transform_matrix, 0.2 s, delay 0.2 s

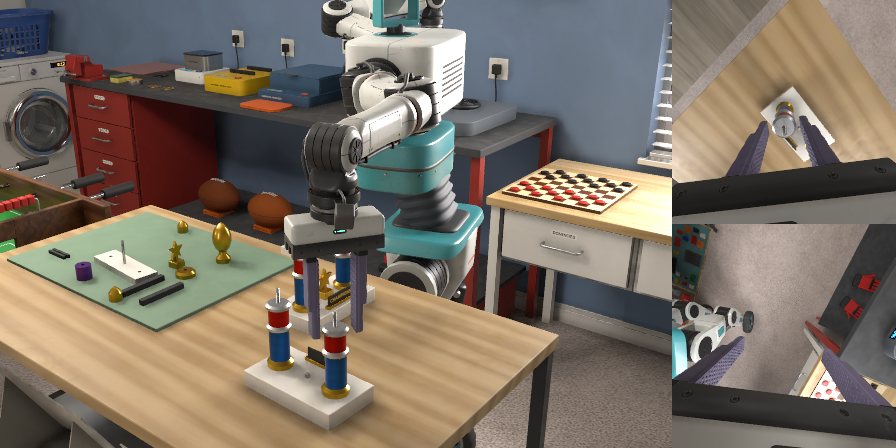R 138 -507 1093, 0 0 -100, 0 -100 0, 128. L -124 790 999, 0 0 -100, 75 66 0, 51. Base. Camera -508 1646 1506, 38 -85 -35, -92 -40 -1
right matrix: 1.000 0.000 0.000 0.138 0.000 -1.000 0.000 -0.507 0.000 0.000 -1.000 1.093; gripper: 0.128
left matrix: -0.660 0.751 0.001 -0.124 0.751 0.660 -0.001 0.790 -0.001 0.000 -1.000 0.999; gripper: 0.051
base: 0.000 0.000 0.000

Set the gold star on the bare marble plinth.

right matrix: 1.000 0.000 0.000 0.138 0.000 -1.000 0.000 -0.506 0.000 0.000 -1.000 1.093
left matrix: -0.640 0.769 0.001 -0.110 0.769 0.640 -0.001 0.782 -0.002 0.000 -1.000 1.038; gripper: 0.032
